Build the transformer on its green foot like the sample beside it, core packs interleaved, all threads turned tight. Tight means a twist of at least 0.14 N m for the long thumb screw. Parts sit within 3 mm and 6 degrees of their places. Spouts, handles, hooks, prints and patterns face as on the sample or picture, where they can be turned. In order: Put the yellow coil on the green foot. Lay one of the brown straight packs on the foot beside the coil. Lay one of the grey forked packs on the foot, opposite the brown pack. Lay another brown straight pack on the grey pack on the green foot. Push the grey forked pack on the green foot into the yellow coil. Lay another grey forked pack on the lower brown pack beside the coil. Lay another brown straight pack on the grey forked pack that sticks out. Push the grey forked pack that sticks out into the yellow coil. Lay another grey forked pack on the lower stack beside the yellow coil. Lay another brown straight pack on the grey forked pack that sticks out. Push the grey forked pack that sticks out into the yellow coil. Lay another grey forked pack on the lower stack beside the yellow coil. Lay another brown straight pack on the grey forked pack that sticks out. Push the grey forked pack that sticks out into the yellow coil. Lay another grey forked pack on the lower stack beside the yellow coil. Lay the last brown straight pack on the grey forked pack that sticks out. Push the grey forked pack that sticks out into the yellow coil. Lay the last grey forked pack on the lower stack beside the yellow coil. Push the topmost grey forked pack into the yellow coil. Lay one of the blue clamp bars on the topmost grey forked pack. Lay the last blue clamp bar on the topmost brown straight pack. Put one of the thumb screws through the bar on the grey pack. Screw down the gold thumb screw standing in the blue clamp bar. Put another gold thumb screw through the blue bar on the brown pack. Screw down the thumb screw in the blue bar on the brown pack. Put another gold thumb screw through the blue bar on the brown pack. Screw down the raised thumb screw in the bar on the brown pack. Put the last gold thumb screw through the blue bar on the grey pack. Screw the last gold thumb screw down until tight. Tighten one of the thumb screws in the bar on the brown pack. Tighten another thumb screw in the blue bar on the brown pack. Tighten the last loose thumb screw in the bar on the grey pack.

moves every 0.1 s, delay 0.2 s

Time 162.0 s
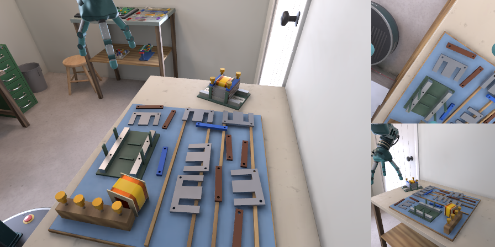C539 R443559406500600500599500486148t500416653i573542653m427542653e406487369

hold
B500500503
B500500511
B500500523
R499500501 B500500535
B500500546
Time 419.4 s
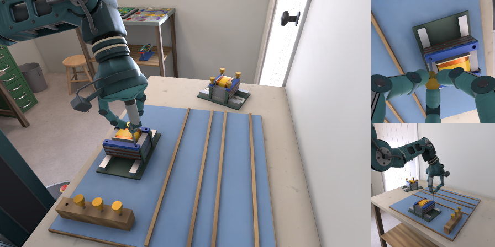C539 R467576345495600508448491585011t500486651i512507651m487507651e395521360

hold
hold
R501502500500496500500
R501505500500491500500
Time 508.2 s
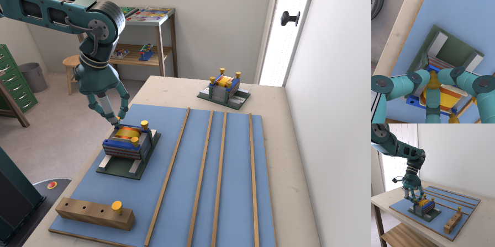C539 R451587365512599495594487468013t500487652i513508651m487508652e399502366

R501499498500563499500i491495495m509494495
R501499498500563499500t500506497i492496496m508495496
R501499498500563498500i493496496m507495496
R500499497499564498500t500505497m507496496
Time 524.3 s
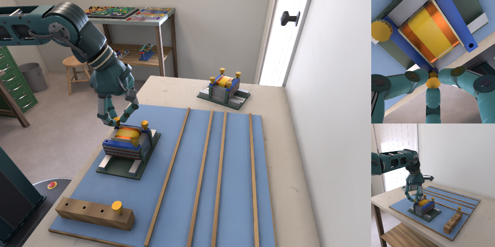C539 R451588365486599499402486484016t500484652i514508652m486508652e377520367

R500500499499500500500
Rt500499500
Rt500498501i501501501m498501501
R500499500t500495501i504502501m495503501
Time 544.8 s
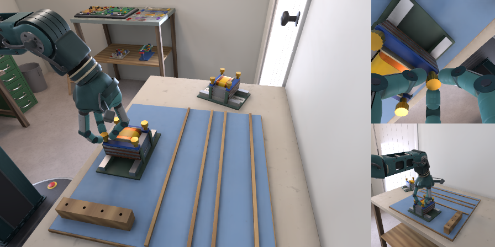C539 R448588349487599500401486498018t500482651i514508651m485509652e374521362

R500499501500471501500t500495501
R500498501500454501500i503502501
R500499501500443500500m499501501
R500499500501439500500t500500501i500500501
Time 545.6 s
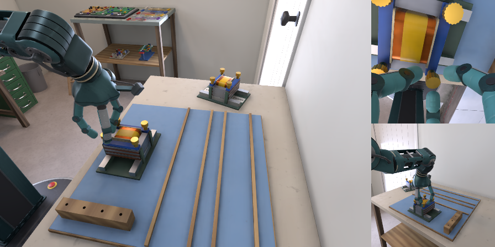C539 R448587350494599487462486409029t500477652i520511653m480512652e380517358

R500499499501438501500t500497502i504502502m497502502
R499500499500438501500t500498501
R499500500500437501500
R499500500500437500500
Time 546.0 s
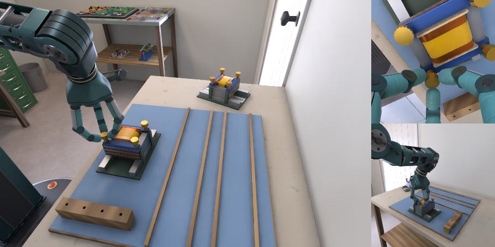C539 R448587349505599486537485408018t500481651i514508650m485509650e389511356

R501499500501437500500
R500500500500438501500
R500499500500437501500
R500500499500437500500
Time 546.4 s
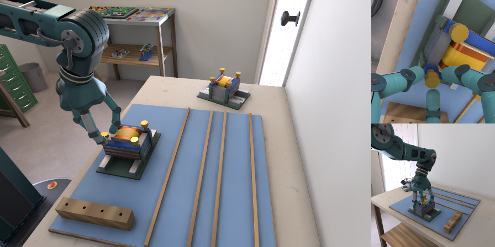C539 R448587349514599498597486482025t500479652i518511652m482510652e395505358

R500500499500437500500
R500500500499438500500
R501500500499438500500
R500500500500437500500
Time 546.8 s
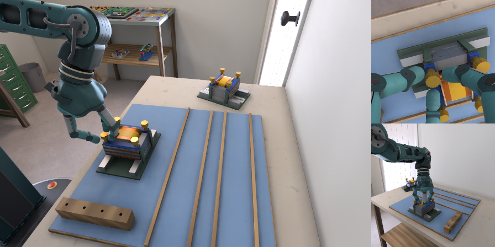C539 R448587349511599510575486564026t500479652i518511652m482511652e393508362

R500500500500437500500
R500500500500438500500
R501501500499438500500
R500501500500438500500t500501500m501500500
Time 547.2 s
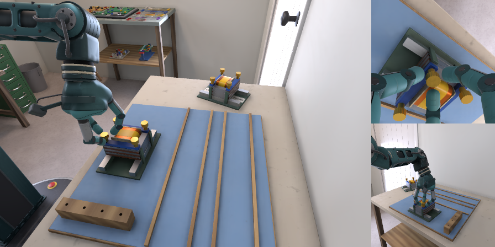C539 R448587349499599514497486599026t500479652i518511652m482511652e384515364

R500501501500438500500t500505500i497498500m504498500
R500501501500439500500
R501501500500455499500t500505500i496498500m504498500
R501501499500478499500t500501500i499499500m501500500
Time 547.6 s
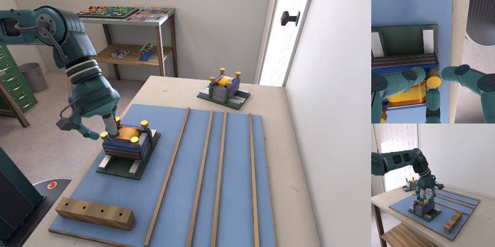C539 R448587350488599509422485561022t500481652i517510652m483510652e377520364

R500500499t500506497i492495496m509495496
Rt500512494i484491491m516491491
Rt500516491i479488486m521488486
R499500499500515500500t500512494i484491490m516491490
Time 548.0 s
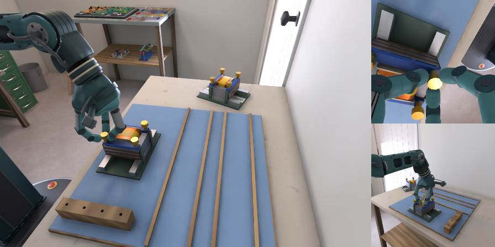C539 R448587349487599505407486535016t500485652i515509652m486508652e375521363

R498500499500537500500t500510495i484491491
R498500499500554500500
R498500499500561500500t500511494i483490490m516491490
R498500500500563501500t500512494i482490489m517490489
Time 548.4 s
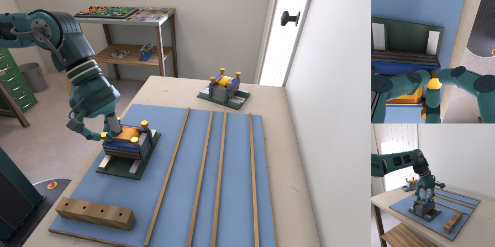C539 R448588349489599509424486563012t500487651i514508651m488507651e375521363

R498499500500563501500
R498499501500563501500
R498500501500563500500
R499499502500562500500
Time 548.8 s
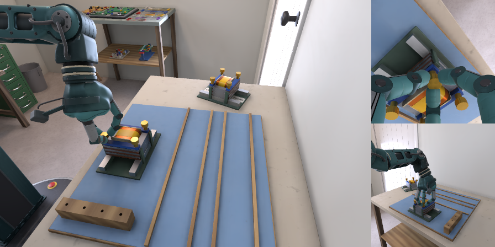C539 R448588349499599514490485598012t500487651i514508651m488507651e382517364

R499499502500562501500i483490490
R500499502500563501500
R500499502500563500500
R501499502500562500500
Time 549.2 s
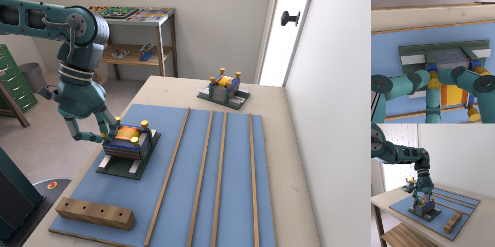C539 R447588349511599508578486561012t500487651i514508651m488507651e391510363

R501499502501562500500
R502499502501563499500
R502499501500563499500
R503499501500562499500
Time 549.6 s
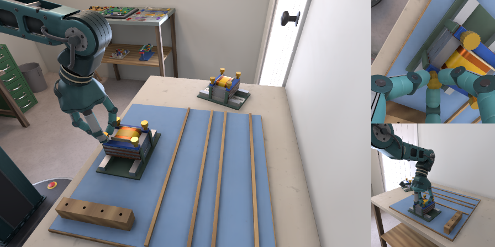C539 R447588349513599497597487478012t500487651i514508651m488507651e396505359

R503499500500562499500
R503499500500563499500t500511495i484491491m516491490
R503499499500563499500
R503499499500563499500
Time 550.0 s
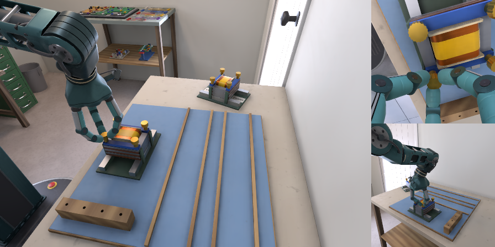C539 R447588350507599488554486417012t500487651i513508651m488507651e391509356

R502499498500563499500
R502499498499563499500t500510495i485492492m515491491
R501499498499563499500i486492492
R501499498499562499500t500509495m514492491
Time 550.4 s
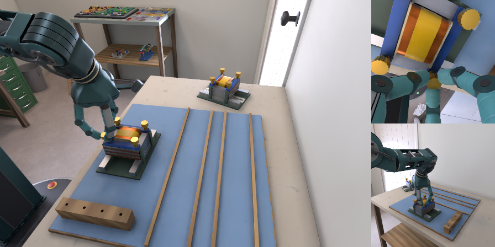C539 R448588350493599488458486410012t500487651i513508651m487507651e383516357

R500499497499561499500i487493492
R500499498500551499500t500505498i493496496m508496496
R500499498500534500500t500501500i499500500m501499500
R500499499500519500500t500499500i501500500m499500500
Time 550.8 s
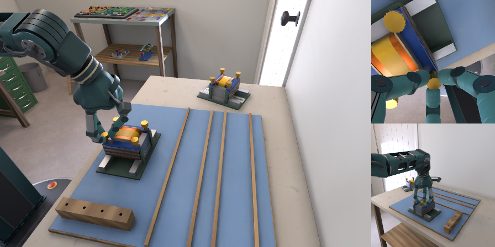C539 R448588350486599497404486474012t500487651i513508651m487507652e375521360

Rt500499500i501501500m499501500
Rt500498500i502501500m499500499
Rt500497500i502501500m499501499
Rm499501499
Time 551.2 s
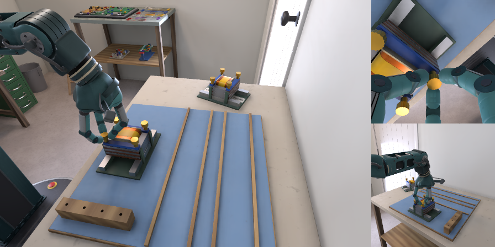C539 R448587349487599500401487498017t500485652i515509652m484509652e374521361

hold
Rt500498500m499501500
R498501500t500498500i501501500
Rt500497501m498501501
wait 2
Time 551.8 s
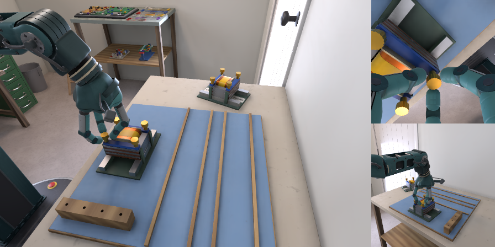C539 R448587349486599500401486498022t500481652i517510652m483510652e374521361

R500500500499494500500t500495500i504502500m497502500
R500500501499486500500t500494500
R499499501500468501500t500494501
R499499501500452501500t500496501
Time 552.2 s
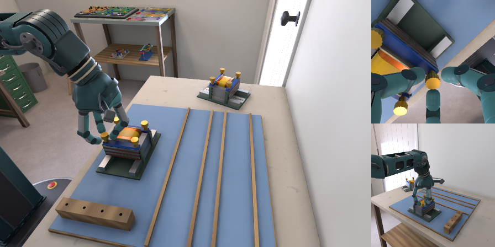C539 R448587349486599499401486495025t500479652i518510652m481511652e374521361

R500499500500441500500
R500500500501438500500t500501500i499499500m501499500
R500500500501437500500t500503499i498499499m503498499
R500500500500437500500t500512495i487492494m514492493
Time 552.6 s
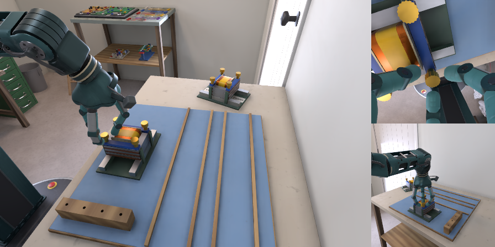C539 R447587350489599491422485440033t500474653i521512652m479512652e376520359

R500500500500438500500t500521490i475486485m525485485
R500500500500438501500t500524487i471484480m528484480
R499499500500437501500t500515493i480488487m519489488
R499500500500437501500t500508496i488493493m511494494
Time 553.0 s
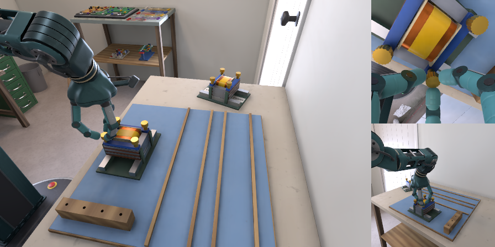C539 R447587350498599485487485402017t500481650i515508649m487508649e384514356

R499501500500437501500t500505498i493496497m506497497
R499501500500437501500t500504498i495497498m504498498
R499502500500437501500t500502499i498499500m501500500
R499502500500437501500t500504499i497498500m502499500
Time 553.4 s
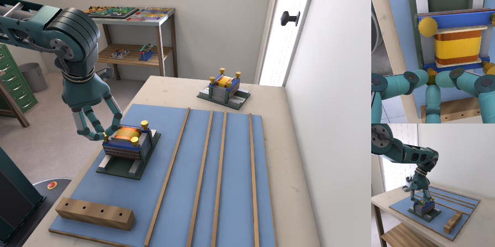C539 R448587349510599489568485428009t500484649i511506647m491505647e393507357

R499502500500437501500t500502500i499499501m500500501
R499502500499437501500i500500501
R499503500499437500500t500501500i501500501m499501502
R499503499499437500500i502501502m498501502
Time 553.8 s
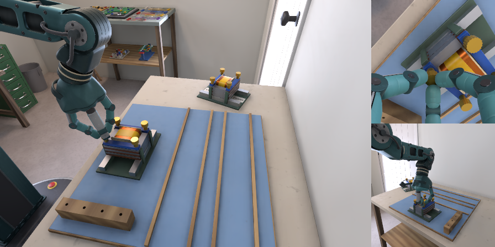C539 R448586349514599503597486518009t500483650i510506648m491505648e395506360

R499503499499437500500t500499501i503502503m497502503
R500503500499437500500i504502503m496502503
R501504500499436499500t500498501
R501504501500436499500t500496501i507504502m491505503
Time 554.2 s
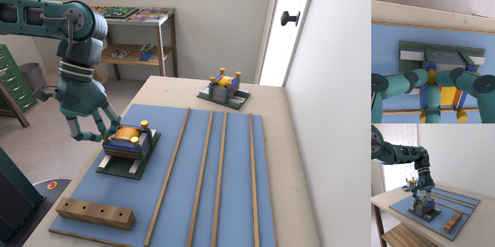C539 R448586349506599513547486587011t500483651i511507649m490506649e388512364

R500504501500437499500i505503501m489506504
R500504501500437499500t500501501i500500501m492505504
R502502500500438498500t500504500i497498500
R502501500499441499500i496498500
